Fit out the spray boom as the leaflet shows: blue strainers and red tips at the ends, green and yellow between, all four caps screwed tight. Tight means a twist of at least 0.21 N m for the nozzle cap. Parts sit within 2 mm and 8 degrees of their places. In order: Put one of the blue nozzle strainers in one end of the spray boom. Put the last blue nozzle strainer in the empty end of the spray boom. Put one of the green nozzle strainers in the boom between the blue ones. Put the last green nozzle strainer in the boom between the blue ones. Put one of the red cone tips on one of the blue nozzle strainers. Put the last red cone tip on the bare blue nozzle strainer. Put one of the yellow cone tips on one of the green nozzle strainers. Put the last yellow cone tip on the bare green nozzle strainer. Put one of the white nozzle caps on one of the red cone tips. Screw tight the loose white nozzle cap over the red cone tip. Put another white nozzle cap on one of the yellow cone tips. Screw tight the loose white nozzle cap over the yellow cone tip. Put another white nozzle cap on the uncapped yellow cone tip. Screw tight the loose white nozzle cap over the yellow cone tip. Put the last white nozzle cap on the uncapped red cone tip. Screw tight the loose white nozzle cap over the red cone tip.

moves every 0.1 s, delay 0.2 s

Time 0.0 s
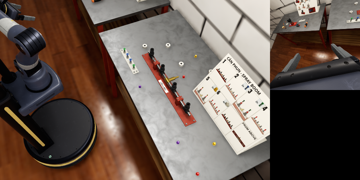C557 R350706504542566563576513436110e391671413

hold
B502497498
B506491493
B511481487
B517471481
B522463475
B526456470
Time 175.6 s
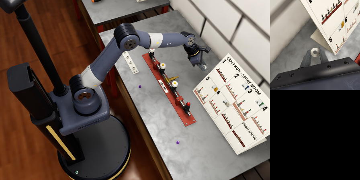C557 R594756444557581485475500403029e484675426

R473490451500506501500
R473490452500507501500
R473491453500506500500
R474492453499505500500
R475493452499505500500
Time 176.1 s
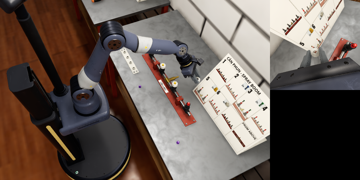C557 R579750415555581478463501407029e471665415

R476495450500505500500
R481501456500504500500
R490510468500503501500
R497512482
R500506492
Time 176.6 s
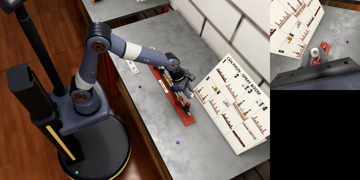C557 R569749393553581474456501410029e463661407

hold
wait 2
R500500500
R500502500500500499500
R500504500
R500505500
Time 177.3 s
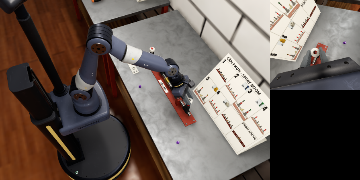C557 R569752390553581474455500411029e464661407

R500508500
R500511500
R500511500
R499509500
R499507499
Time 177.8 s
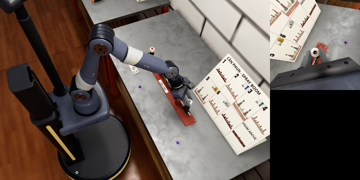C557 R569756390553581474455500410029e467662407

R499506499
R499504500
hold
hold
R500502499500501500515
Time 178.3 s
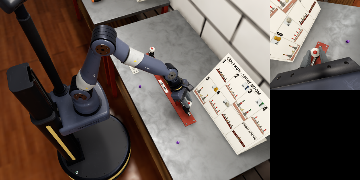C557 R569759390553580474455500410029e468663407

R500502499500501501514
hold
R499499500
hold
hold
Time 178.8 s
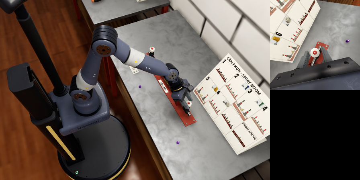C557 R569760390552581474455500411043e468663407

hold
R499500500503502503500
R499500500507505506500
R500500499509507509500
R499499500511508512500
R499500501511508513500
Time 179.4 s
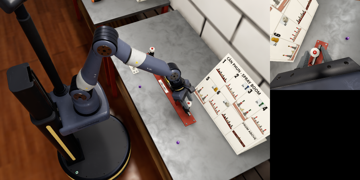C557 R569760390544587477449503414043e470664406

R499501501511509513500
R498501501510509512500
R498500500509509512500
R498501500509509513500
R498501501508509513500
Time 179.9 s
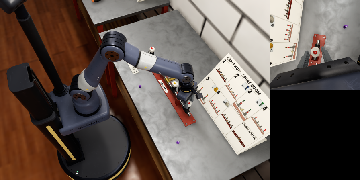C557 R568760390519598490434505425043e479669403

R498501501507508512500
R499500500505506509500
R499500499
R499499500501501501500
hold
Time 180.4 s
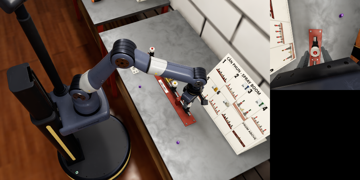C557 R568761391501600499425500434043e487675401

hold
R499500500500500500475
hold
hold
hold
R499499500500504500500
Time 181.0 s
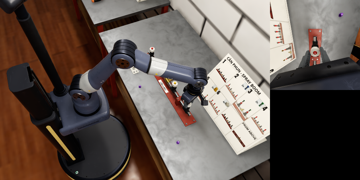C557 R568761391500600500425500434030e487675400

R499499500500522500500
R499499500500542500500
R499499500500554500500
R499499500500558500500
R499499500500560500500
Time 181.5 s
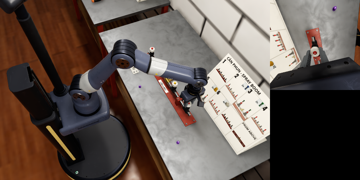C557 R568761391501600500402501482029e487675400

R499499500500559500500
R499499500500559500500
R499499500500559500500
R499499500500561500500
R499499500500560500500
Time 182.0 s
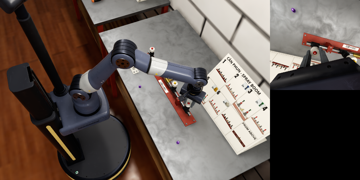C557 R568761391500600500441501580029e487675400

R499499500500559500500
R499499500500560500500
R499499500500560500500
R499499500500559500500
R498499500500560500500
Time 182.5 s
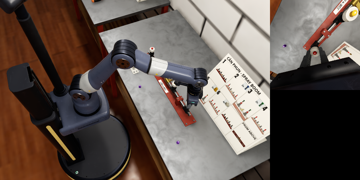C557 R568761391500600500537500593029e487675400

R498499500500560500500
R498499500500560500500
R499499500500559500500
R499499500500560500500
R499499500500559500500
